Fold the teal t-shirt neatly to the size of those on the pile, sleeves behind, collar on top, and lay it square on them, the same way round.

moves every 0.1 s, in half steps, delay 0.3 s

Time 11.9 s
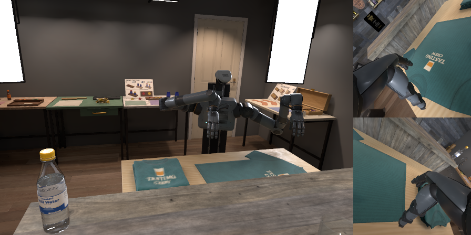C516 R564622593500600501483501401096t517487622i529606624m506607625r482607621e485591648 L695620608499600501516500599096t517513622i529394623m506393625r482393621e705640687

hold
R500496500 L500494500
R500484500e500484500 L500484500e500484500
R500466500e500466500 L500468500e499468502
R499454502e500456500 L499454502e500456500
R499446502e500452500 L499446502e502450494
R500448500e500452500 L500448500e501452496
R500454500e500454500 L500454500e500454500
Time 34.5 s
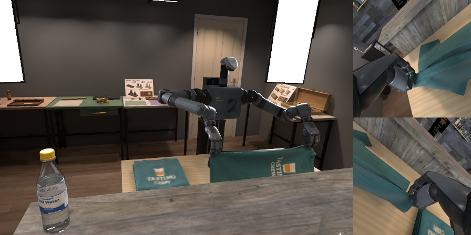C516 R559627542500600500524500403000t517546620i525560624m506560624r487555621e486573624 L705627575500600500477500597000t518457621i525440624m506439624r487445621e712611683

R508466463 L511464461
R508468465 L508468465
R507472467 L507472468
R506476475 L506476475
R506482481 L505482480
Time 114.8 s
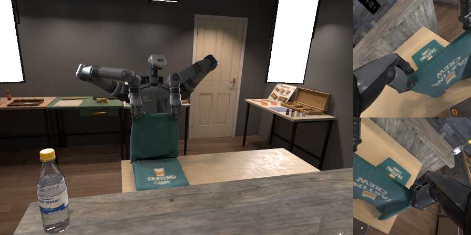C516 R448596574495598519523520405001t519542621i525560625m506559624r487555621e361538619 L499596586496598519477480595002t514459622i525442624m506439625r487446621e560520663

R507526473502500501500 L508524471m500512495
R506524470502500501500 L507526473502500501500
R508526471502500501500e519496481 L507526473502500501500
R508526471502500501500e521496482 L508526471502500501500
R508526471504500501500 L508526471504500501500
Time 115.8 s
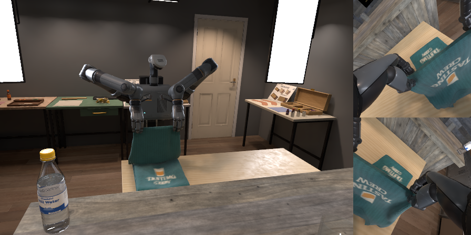C516 R452610559494597525523525406001t519542621i525560625m506559624r487555621e371538607 L503610571494597524477475594002t514459622i524442624m506439625r487446621e556524647

R509530467 L509530467502500501500
R509528467502500501500 L509530467502500501500
R507528468 L508530469502500501500
R507530468502500501500 L507528468
R507530468 L507528468502500501500
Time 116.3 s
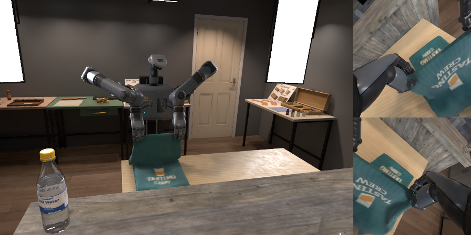C516 R455618549493596527522528407001t519542621i525560625m506559624r487555621e377541601 L505619561494596527478472593002t514459622i524442624m506439625r487446621e554529639

R508530469502500501500e524510481 L507530468e488518473
R508530469e525512483 L508530469501500503500e488518475
R508528469e521516482 L508528469
R506526470503500499500e518518483 L508526471502498501500
R505524472 L507526473
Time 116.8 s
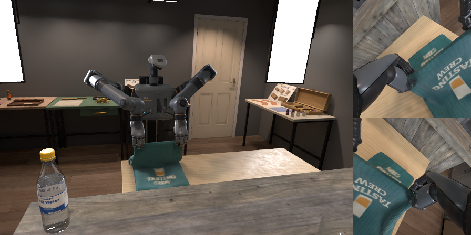C516 R456626541493595529522530407001t519542621i525560625m506559624r487555621e383545595 L507626554493595529478470593002t514459622i524442624m506439625r487446621e551534631

R505526472502500501500 L507526473502500501500
R507524473 L507524473
R507524473 L507524473
R506524475500500500500 L505522472500500500500
R506524475 L505522474
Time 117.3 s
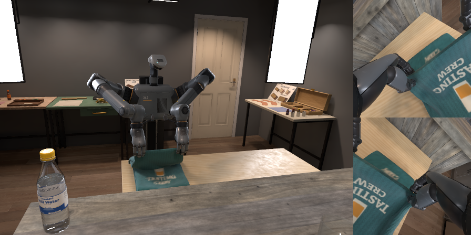C516 R458633533492595531522532408001t519542621i525560625m506559624r487555621e389550590 L509633546492595531478468592002t514459622i524442624m506439625r487446621e549541625

R505522474502500501500 L506524475502500501500
R506522475 L506524475
R506522475 L506522477
R505520479 L505520479500500500500
R504518482500500500500 L505516480
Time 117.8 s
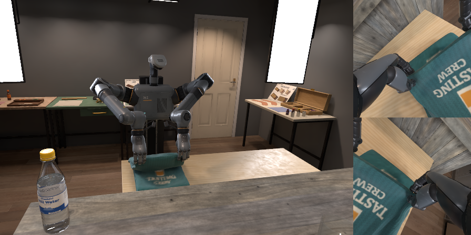C516 R460640526492594533522534408001t519542621i525560625m506559624r487555621e394557587 L511640539492594532478467592002t514459622i524442624m506439625r487446621e546548620

R503512486 L503514486
R502510488 L504508489500500500500
L502504494
L501500498
hold
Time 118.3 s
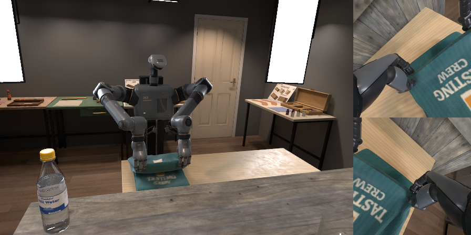C516 R461645521492594533522534409001t519542621i525560625m506559624r487555621e398561584 L512645534492594533478466592002t514459622i524442624m506439625r487446621e544554617

hold
hold
hold
R502504494 L502506494
R503510491502500501500 L503510491502500501500
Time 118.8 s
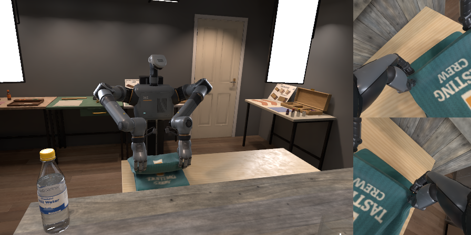C516 R461645521492594533522534408001t519542621i525560625m506559624r487555621e398561584 L512645533492594533478466592002t514459622i524442624m506439625r487446621e544554616

R505516485 L503516484
R505520480 L505518480
R506520477 L505522479e482522485
R506520477501500498500 L508522477502498501500
R505520479 L506520477
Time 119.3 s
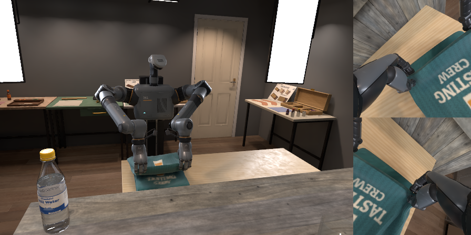C516 R462648518491594534522535409001t519542621i525560625m506559624r487555621e401565583 L513648530492594534478465591002t514460622i524442624m506439625r487446621e543558614

R503520478502500501500 L505518479
R505518480 L505516480
R506516483 L506516481
R504514482 L506514483500500500500
R504512482500500500500 L503514484
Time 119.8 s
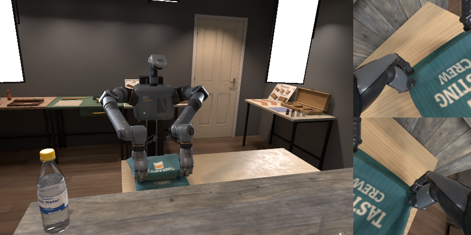C516 R464654511492593535522536409001t519542621i525560625m506559624r487555621e407572582 L514654523491593535478464591002t514460622i524442624m506439625r487446621e538566611

R503512484 L503512484502500501500
R503512486 L503512484
R502512488 L505510487
R503508491502500501500 L503508491
R503504492 L503506492
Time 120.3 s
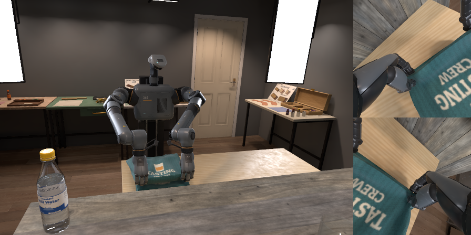C516 R465657507491593535522536410001t519542621i525560625m506559624r487555621e413579581 L515657519491593536478463590002t514460622i524442624m506439625r487446621e534574609

R502504494 L502504494
hold
hold
hold
hold
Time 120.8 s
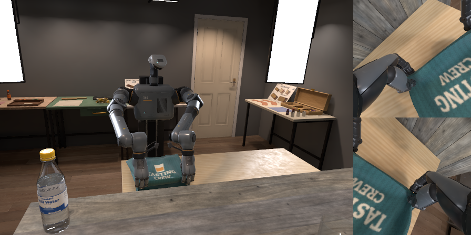C516 R465658506491593536522537410001t519542621i525560625m506559624r487555621e417582582 L516658518491593536478463590002t514460622i524442624m506439625r487446621e531577608

hold
Rt501522490i499482493m500492497 Lt506477490i499515495m500510496
Rt500515494i499486495m500494498 L501500498502500501500t505484494i499511496m500508497
R501500498t500513495i499488496m500495498r500499500 Lt505486495i499509497m500507497
Rt499506498i499492498m500497499r500502500 Lt504492498i500505498m500504498r500498500
Rt498497500i500498499m500500499r500505500 Lt503502500i500499500m500501499r499495500
Rt498493502i500501500m500501500r499506500 Lt503505501i500497500m500500499r499493500
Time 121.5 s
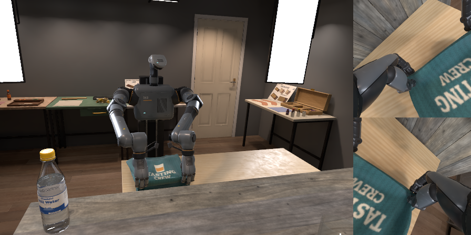C516 R465658505491593536522537410002t519540622i525560625m506559625r487554621e417582582 L516658518491593537478462590003t514461622i524442624m506440625r487446621e530578608

Rt498493502m500501500 Lt503506501
Rt499494501m500501500
Rt499495500i500503500m500503500r500503500 L500500500t501506500i500497500m500497500r500497500
Rt500497500 Lt500503500
Rt500499500 L500500500i500498500
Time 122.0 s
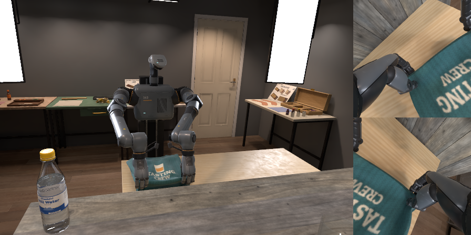C516 R465658505491593536522537410011t517532624i525561625m506560624r486561621e417582582 L516658517491593537478462590011t517467624i525439624m506440624r486439621e530578608

hold
Rt500498500i500503500m500503500r500503500 Lt499502500i500498500m500497500r500497500
hold
R500498500t500496500i500504500m500504500r500504500 L500500500498500499500t500504500i500495500m500495500r500495500
R501498498t500496500i500503500m500503500r500504500 L500498500
R501498498498500499500t500496500i500503500m500503500r500504500 Lt500505500i500495500m500496500r500495500
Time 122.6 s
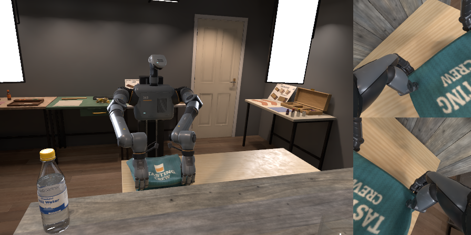C516 R465658505491593536522537410019t517529624i525565625m506565625r486565621e417582582 L516658517491593537478462590019t517471623i525436624m506435624r486435621e530578608

Rt500496500i500504500m500504500r500504500 Lm500497500
R500496500t500497500 L500498500t500505500i500496500m500496500r500496500
Rt500495500i500505500m500505500r500504500 L501496498498500499500t500504500i500496500m500496500r500496500
R500496500t500497500i500503500m500503500 L501496498t500504500i500496500m500496500r500496500
R500498500498500499500t500495500i500505500m500505500r500505500 L500496500t500504500i500496500m500496500r500496500
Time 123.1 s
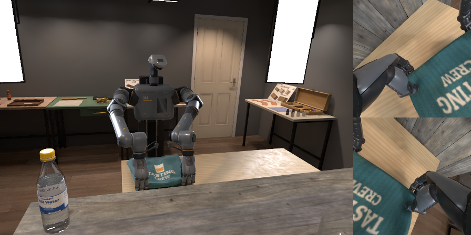C516 R465658505492593536522537409029t517524624i526570625m506570625r485570621e417582582 L516658517491593536478463590031t517477623i526430624m506429624r485429621e531577608

R501494498i500502500m500503500r500503500 L500494500498500499500t500504500i500496500m500496500r500496500
R501492498496500501500t500495500i500504500m500504500r500504500 L501490498494500498500
R501486498492500499500 L501488498492500497500t500504500i500497500m500497500r500497500
R501482498492500497500t500497500i500503500m500503500r500503500 L501482498492500499500
R501476498492500497500t500497500i500503500m500503500r500503500 L501478498494500500500t500503500i500497500m500497500r500497500
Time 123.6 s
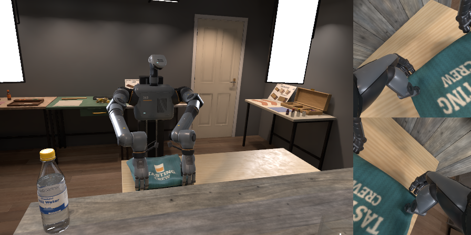C516 R465657504492594533522534409042t516518624i526576625m506576625r485576621e416581582 L516656516492594533478467592043t517483623i526423625m506423624r485423621e532575608

R500476500492500497500m500503500r500503500 L501476498494500498500t500502500e507474504
R500474500492500497500t500497500i500503500m500503500r500503500 L500476500492500497500t500502500i500498500m500498500r500498500e508466507
R498472499492500497500 L497470501491500497500t500502500
R499470504492500497500t500497500i500502500m500502500r500502500 L500470506492500497500t500502500i500498500m500498500r500498500
R499466508490500499500 L499468508492500499500
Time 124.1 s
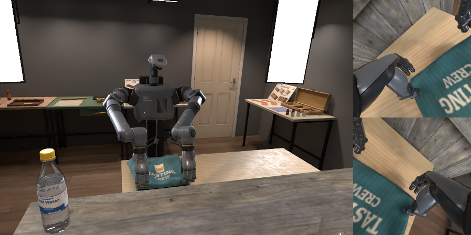C516 R466650504494596526523527406050t516514624i527580625m506580625r484580621e410574581 L516650516494596526477473594050t517486623i527420625m506420624r484420621e535568610

R499466510490500499500i500502500m500502500r500502500 L499466510490500499500t500502500i500498500m500498500r500498500
R498462512492500497500m500501500 L495462513490500499500
R497460514492500497500t501498500i500502500m500502500r500502500e480456510 L495460515492500497500t500502500i500498500m500498500r500498500
R495456515492500497500m500501500e479454512 L495456515492500497500
R497464514492500497500e480466510 L498464512494500500500e505462516
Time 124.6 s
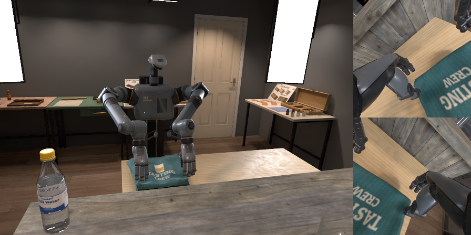C516 R465641506496598518523518404054t516511624i527582625m506583625r484583621e404565583 L516641518496598517477482596054t516489623i527418625m506418624r484418621e540557613

R497482508 L499482508e501480509
R499496502 L499496502500500500500
hold
hold
hold
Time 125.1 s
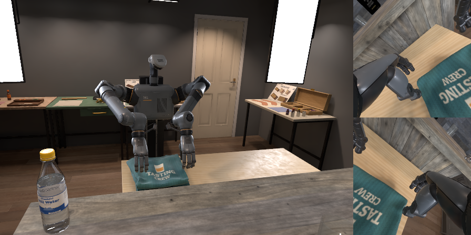C516 R464635508497599513523514404057t517510624i527583625m506583625r484584621e400558585 L515635520496599514477486596056t516490623i527417625m506416624r484416621e541550617

hold
R499498502
L497500501
hold
L500498500
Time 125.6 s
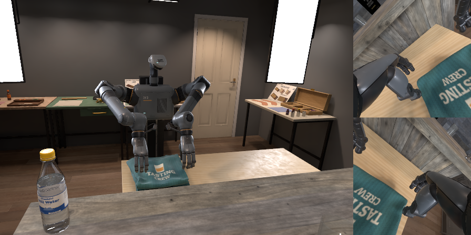C516 R464635508497599513523514404057t517510624i527583625m506583625r484584621e400558585 L515635520496599514477486596056t516490623i527417625m506416624r484416621e541550617

hold
R499498502t500499500i500502500m500502500r500501500 L501498503t500502500i500499500m500499500r500498500
R493492508 L503494510498500499500
R484484516t500498500i500502500m500502500r500502500 L507484522i500498500m500498500
R476474526498500499500t500497500i500503500m500503500r500503500 L509474535498500499500t500503500i500497500m500497500r500497500
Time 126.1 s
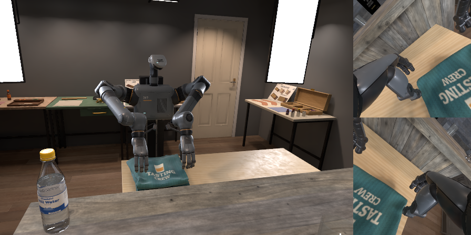C516 R464635508497599513523514404057t517510624i527583625m506584625r484584621e400558585 L515635520496599514477486596057t516490623i527416625m506416624r484416621e541550617

R469468534i500502500m500502500 L512468544498500499500t500502500i500498500m500498500r500499500
R464462538497500501500t500495500i500505500m500505500r500505500 L516464552498500499500t500505500i500495500m500495500r500495500
R460464543497500501500t500497500i500502500m500502500r500502500 L517464556498500499500t501502500i500499500m500498500r500499500
R459468545498500499500t500494500i501506500m500506500r499506500 L518468559498500499500t501507500i501494500m500494500r499494500e544470551
R461472546498500499500t500497500i500502500m500502500r500503500 L515472560498500499500t500502500i500499500m500499500r500499500e548480550
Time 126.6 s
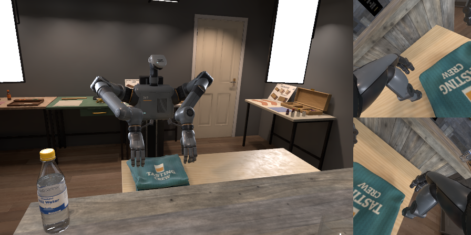C516 R458628515497599512523512403064t517506624i527587625m506588625r484588621e390550590 L518628529497599511477488597064t516493623i527413625m506413624r484413621e548541625

R460478548498500499500t500493500i501507500m500507500r499507500 L514478560498500499500t500507500i501493500m500494500r499493500
R459486547498500499500t500497500i500503500m500503500r500503500 L513486561498500499500t500501500i500498500m500498500r500498500e542490550
R458494549498500499500t500494500i501506500m500506500r499506500 L512494563498500499500t500507500i501493500m500493500r499493500e546502552
R460498550498500499500t500497500i500503500m500503500r500503500 L512496563496502499500t500502500i500498500m500498500r500498500e552516552
R459500552496500501500t500495500i500505500m500505500r500505500 L512498565496502499500t500506500i501494500m500494500r499494500e550516553
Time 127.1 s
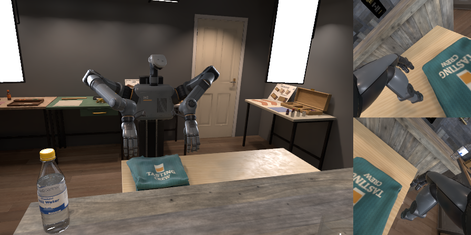C516 R445621529498600508523508403080t517499624i528595625m506595625r483595621e375544600 L523622547498600508476492597077t517500624i528406625m506406624r483406621e560535639

R459500552496500501500 L512500565496500499500t500502500i500498500m500498500r500498500
R459500554498500499500t500496500i500504500m500505500r500504500 L511502567t500505499i500496500m500494500r499495500
R459500554498500499500 L511500567498500499500t500502500m500497500r500498500e539524558
R458500555496500499500t500497499i500503499m500504500r500504500 L511500567496500499500t500505499i500496500m500495500r500495500e540530562
R463500553 L512500565496500499500i500497499e533526560
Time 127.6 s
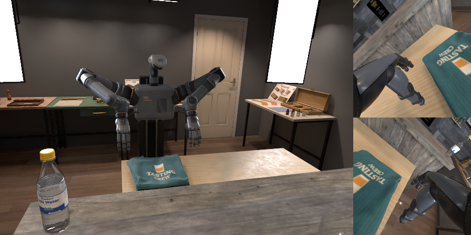C516 R434621543499600504523504403093t517492623i529602625m506601625r483601622e361544612 L526621565499600504477496597090t517507623i528400625m506400624r483400622e572538653

R477500537 L507500542m500497500e525528538
R492500512499500502500 Li500499500e521534513
R499502497 L503504499e515536499
Le515536499
L501500498e513536498
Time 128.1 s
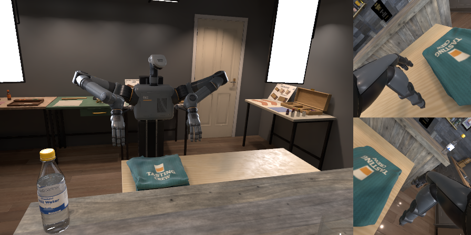C516 R428621552499600501523501403096t516490623i529601625m506604625r482604622e351549624 L527621576499600502477498597096t516511623i529396624m506395624r482396622e581547665

Le513534500
Le511534499
Le511534499
Le511536499
L503500499e509536499
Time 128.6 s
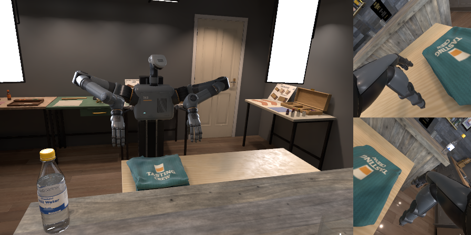C516 R428621552499600502523502403096t516490623i529601625m506604625r482604622e352549623 L527621576499600502477498597096t516511623i529396624m506395624r482396622e584556665

Le509538499
Le506538496
Le506542496
Le506548496
Le504550495
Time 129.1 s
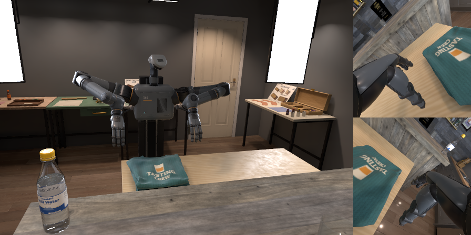C516 R428621552499600502523502403096t516490623i529601625m506604625r482604622e352549623 L528621576499600502477498597096t516511623i529396624m506395624r482396622e587566665

Le502550494
Le501560492
L500498500499500497500e497566490
Rt500501501i500501500m500499500r500499500 Lt500499500i500501500m500501500e496566492
R491500514t500498500i500504499m500502500r500502500 L502500518498500499500t500502499i500499499m500498500r500498499e500546513
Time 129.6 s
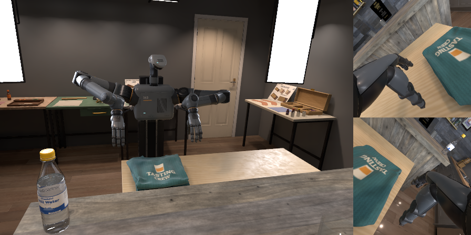C516 R428621552499600502523502403096t516490623i529601625m506604625r482604622e352549623 L528621576499600502477498597096t516511623i529396624m506395624r482396622e588580664

R476500532498500499500t500501501i500501500m500499500r500499499 L502502539498502499500t500499500i500501500m500501500r500501499e497576528
R474498538496500499500t501497499i500503499m500503500r500503499 L498496542497502497500t500503499i500497499m500497500r500497500e452678505
R481498532i500503499 L504496533496500499500m500498500r500498500e400730485
R485500518 L511502523e402664490
R493502508t500499500r500501500 L510506514503498499500e402614484
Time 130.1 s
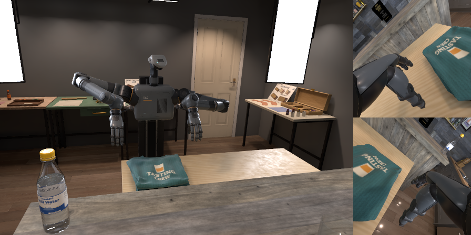C516 R424621558500600500523500403096t517489622i529604624m506605625r482605621e347552630 L528621583500600499478500598096t516511622i529396624m506394624r482394621e584606665

R499502504500500500500
hold
L497500501501500498500
hold
hold
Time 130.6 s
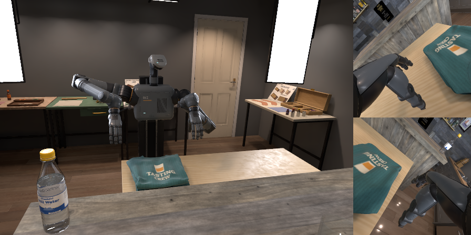C516 R422621559500600500523500403096t517487622i529606623m506607625r482607621e345555634 L529621585500600500477500597096t516513622i529394623m506393624r482393621e565633663

R498500499 Le525476506
hold
L500498500
hold
hold
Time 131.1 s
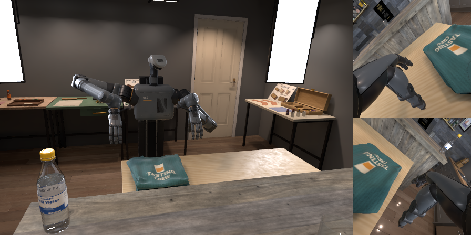C516 R422621559500600500523500403096t517487622i529606623m506607625r482607621e345555634 L529622585500600500477500597096t516513622i529394623m506393624r482393621e568630664

hold
hold
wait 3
Le471526492
hold
R500500500
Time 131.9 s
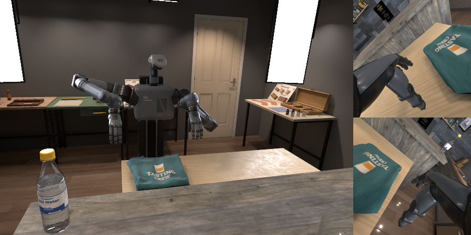C516 R422621560500600500523500403096t517487622i529606623m506607625r482607621e345555634 L529621585500600500477500597096t516513622i529394623m506393624r482393621e568630664

L502500501
hold
hold
hold
hold
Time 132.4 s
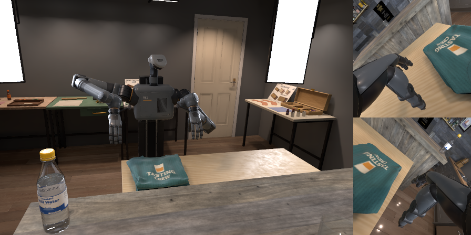C516 R422621560500600500523500403096t517487622i529606623m506607625r482607621e345555634 L529621585500600500477500597096t516513622i529394623m506393624r482393621e564634663

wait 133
L498500499t500496501i500503501m500504500r500502500
R494504498 L489502496500506500500t500499500i500501500m500501500r500501500e507494498
R487508495498498499500 L479504493500512500500t500498501i500502501m500502500r500502500e510490495
R479512493 L468504489500520500500m500501500e508490490
R473516493498498499500 L457504483500524500500t500497501i500503501m500504500r500504500e505490485
R469522492496498499500 L450508481500528500500m500503500e504486482
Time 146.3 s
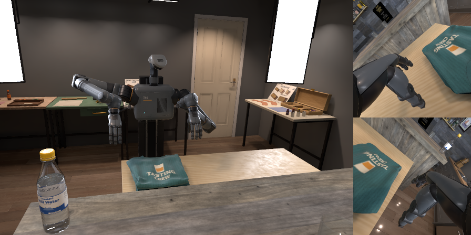C516 R421622559500600499524499403096t517487622i529606623m506607625r482607621e344556634 L527622584500600500481500598096t516511622i529396624m506395625r482395621e566632662

R468524489496498499500 L445508481499532502500t500499500i500503500
R470524490496496499500 L445510481499534502500t500497501i500503500m500503500r500503500
R472526490 L445510481500532500500t500492502i500502501m500502501r500505500
R473528491496498501500 L446510484500532500500t500495501i500502500m500502500r500502500
R475528494496498501500 L446510484499532502500t500495500i500504500m500505500r500505500
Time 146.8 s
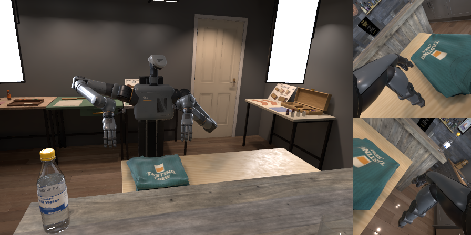C516 R413629556501600496526496404096t517487622i529606623m506607625r482607621e342559639 L512624579500600500511499599091t517508623i528401625m506399624r483400621e565630657

R477528494496496499500 L446512486499532502500i500502499
R479530495496496499500 L446512486499532502500t500498499i500503499m500505500r500505500
R480530497496498499500 L446512486497534501500t500497500i500504500m500505500r500504500
R482532498496498499500 L445514488498532499500t500496500i500505500m500505500r500505500
R484534499e503490497 L444512490500532500500i500502500m500501500
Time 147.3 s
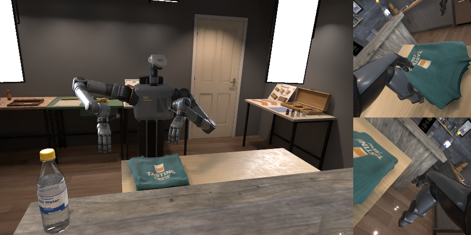C516 R407636554502600493529493405096t517487622i529606623m506607625r482607621e341561642 L497627575500600500541500591079t517501624i528405625m506405625r483406621e562629650

R485536499498498499500 L443512489499532502500t500488501i500506501m500502500r500504500
R489540501498496499500 L441514488499530502500t500497500i500504500m500504500
R488540498496496499500 L440516490500530500500t500496500m500502500r500504500
R487546500496498499500 L437516491500530500500t501488499i499508500m500505500
R487548500496498499500 L435516493499530502500t500499500i500502500m500504500r500504500
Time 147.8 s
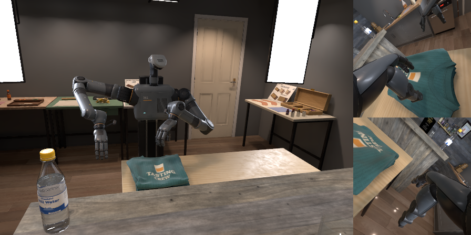C516 R403645554503600491531490405096t517487622i529606623m506607625r482607621e342560641 L483631572500600500564500577065t517492624i527412625m506409625r484411621e556628642

R489548501 L437516493499530502500t500499500i500503500m500505500
R489548501498498499500 L439518492499532502500t500499500i500502500r500504500
R491544501496498499500 L443518493499532502500t500500499i500501500r500502500
R493542502496498499500 L447518495500530500500t500499500i500502500m500501500r500504500
R496538501498498499500 L455520495500530500500t500488498i499508499m500506499
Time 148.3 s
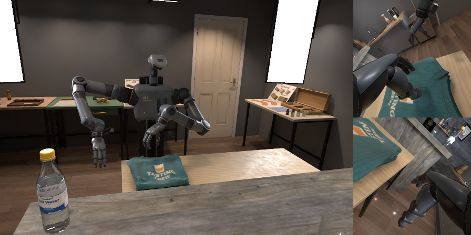C516 R399659554504599488533487406096t517487622i529606623m506607625r482607621e343560635 L464636570500600500585500553055t517488624i527417625m506416625r484417621e548627634

R496534501498498499500 L461520495499530502500t500497500i500504500m500505500r500504500
R496530501497498501500 L470520494499524502500i500503500m500505500
R500526500497498501500 L476522496500518500500t500498500i500502500m500501500r500503500
R502522501498498499500 L482522498500512500500t500501500i500501500m500502500
R500518500 L484522497499506502500t500498500i500502500m500501500r500502500
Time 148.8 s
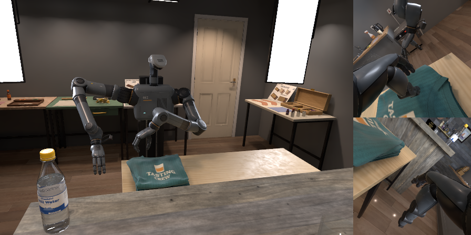C516 R398669554505599486535485408096t517487622i529606623m506607625r482607621e345561628 L454642568500600500596500529045t517483623i526422625m506421624r485421621e541624628

R500514500498500499500e496514499 L489522496499504502500t500495500i500504500m500503500
R500512500e496516501 L492522499t499500500i500501500m500500501
R499508504498500499500e494512506 L496518501m500501500
R500502500 L498512499500502500500t500503500
hold
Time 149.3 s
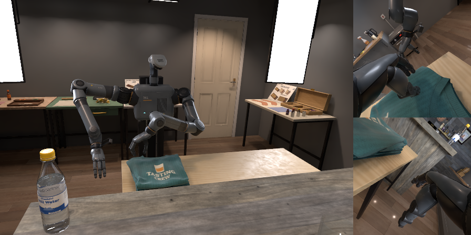C516 R398673554506599484535483408096t517487622i529606623m506607625r482607621e345564626 L450648568500600500597500524039t517480623i526426625m506423625r485423621e539625627

L500502500
hold
hold
R503494497498498499500
R504488493496498499500
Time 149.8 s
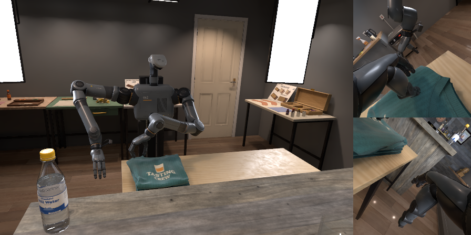C516 R398674554507598484536483408096t517487622i529606623m506607625r482607621e344565627 L450649567500600500597500523042t517482623i526425625m506424624r485423621e538626627

R505480491492498497500
R506474489491498497500
R506472487489498496500e488510523
R508468482489498496500e491512520
R508466482489498494500e490512522
